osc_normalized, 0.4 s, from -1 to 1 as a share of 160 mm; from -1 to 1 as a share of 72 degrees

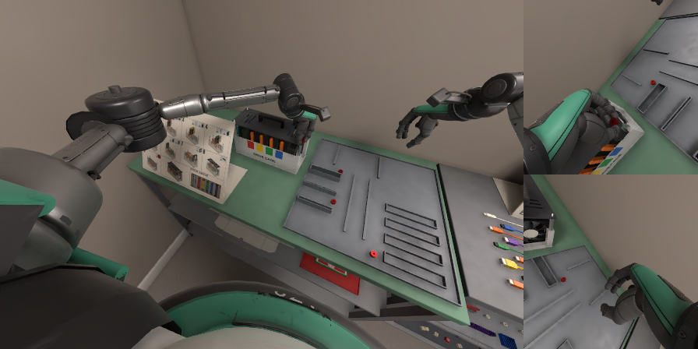R 610 -274 236, 0 -1 -100, 96 27 -1, 28, tips 15 25 124, 24 68 125, 7 68 125, -10 40 66, -21 39 60. L 593 29 182, 0 2 -100, -89 45 1, 10, tips 16 -33 124, 24 -58 126, 6 -57 125, -10 -40 63, -21 -39 57. Base. Head 17 49. Camera 86 23 572, 61 19 -77, 28 -96 -1

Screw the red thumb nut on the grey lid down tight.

[0.000, 0.000, 0.000, 0.000, 0.000, 0.000, 0.42, 0.000, 0.000, 0.000, 0.000, 0.000, 0.000, 0.000, 0.000, 0.000, 0.000, 0.000, 0.000, 0.000, 0.000, 0.000, 0.000, 0.005, -0.002, 0.002, -0.002, -0.534, 1.00, 0.000, 0.000, 0.000, -0.006, 0.004, -0.002, -0.003, 0.010, 0.005, 0.001, 0.001, -0.023, 0.003, 0.000, -0.009, 0.000, 0.000, 0.000, 0.000, 0.000]
